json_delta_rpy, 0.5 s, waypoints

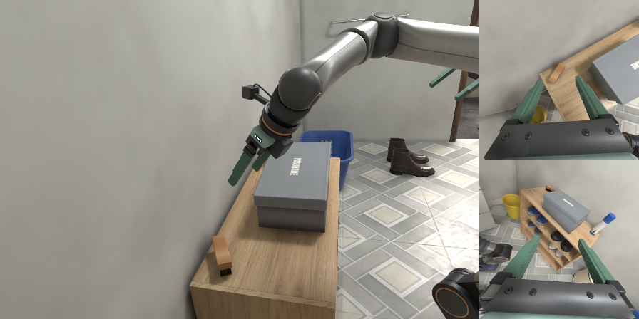R 377 -30 302, 22 84 -50, 96 -9 28, 80. L 341 701 280, 55 22 -81, 35 -94 -2, 66. Camera -194 968 586, 82 -39 -42, -47 -87 -11

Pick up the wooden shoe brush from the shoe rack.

{"right": {"position": {"x": 0.1, "y": 0.0, "z": -2.1}}, "left": {"position": {"x": 52.2, "y": 36.5, "z": -65.3}, "rotation": {"roll": 3.2, "pitch": 9.8, "yaw": -15.8}}}
